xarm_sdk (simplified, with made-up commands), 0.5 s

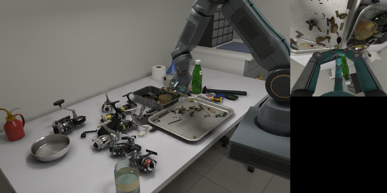R 528 -161 126, 17 -47 -87, 79 -46 40, 7, tips 0 -10 147, 6 1 145, -16 9 146. Camera 23 885 619, 53 -74 -41, -82 -57 -4
arm.set_servo_cartesian([528.1, -161.4, 126.1, 155.2, 17.0, 52.1])
arm.set_gripper_position(42)
arm.move_thumb(0.0, -10.3, 147.0)
arm.move_index(6.0, 1.1, 145.0)
arm.move_middle(-15.9, 9.1, 146.2)

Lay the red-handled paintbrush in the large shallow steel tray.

arm.set_servo_cartesian([424.0, -83.7, 90.4, 160.8, 22.0, 59.0])
arm.set_gripper_position(22)
arm.move_thumb(0.0, -7.6, 145.9)
arm.move_index(0.7, -4.2, 141.1)
arm.move_middle(-15.3, 9.0, 147.0)
